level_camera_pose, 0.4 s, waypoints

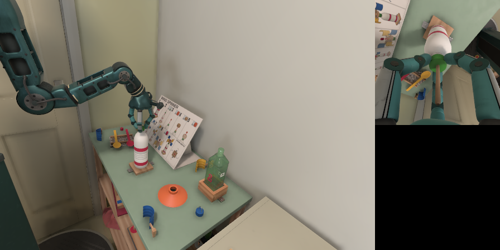R -163 367 704, 0 100 0, -79 0 -61, 24, tips 0 -20 152, 18 11 152, -16 9 151. Base. Camera 587, 5 43 90, 99 -11 0
R459592426500600500421500439024t500500500i500500500m500500500 B500500500

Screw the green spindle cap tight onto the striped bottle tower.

R459592426500600500439500421029t500497500i503502500m497502500
